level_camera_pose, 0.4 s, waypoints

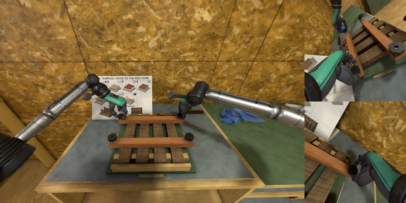R 163 358 446, 0 100 1, 5 -1 100, 14, tips 8 28 123, 18 70 125, 6 45 63, -10 43 56, -22 42 51. L -173 356 434, 0 100 -1, -100 0 -8, 13, tips 11 -26 124, 20 -63 124, 6 -45 63, -10 -43 56, -22 -42 51. Base. Head 0 26. Camera 870, 0 52 86, 100 0 0
R541589362500600501505499600014t500500500i500500500m500500500r500500500l500500500 L457589358500600499400500492013t500500500i500500500m500500500r500500500l500500500 B500500500 E500500

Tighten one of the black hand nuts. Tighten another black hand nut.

R540589362500600501526499597000t521534485i502472490m500499501l501499501 L457589360500600500401500512000t507467487i500523490
